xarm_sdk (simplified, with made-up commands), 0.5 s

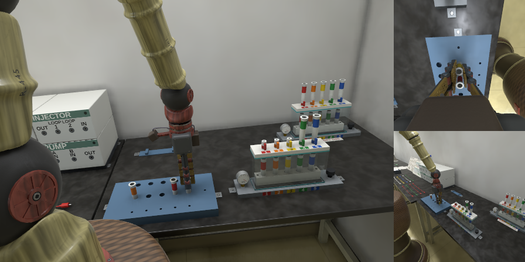R 375 -308 870, 1 0 -100, -96 29 -1, 14. Base. Camera -278 -142 1352, 86 -28 -43, -35 -93 -9
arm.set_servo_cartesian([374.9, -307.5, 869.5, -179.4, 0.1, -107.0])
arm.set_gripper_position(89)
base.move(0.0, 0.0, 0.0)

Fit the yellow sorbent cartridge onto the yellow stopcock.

arm.set_servo_cartesian([371.8, -318.0, 951.2, -179.4, 0.1, -107.0])
arm.set_gripper_position(44)
base.move(-0.1, -0.2, 0.0)
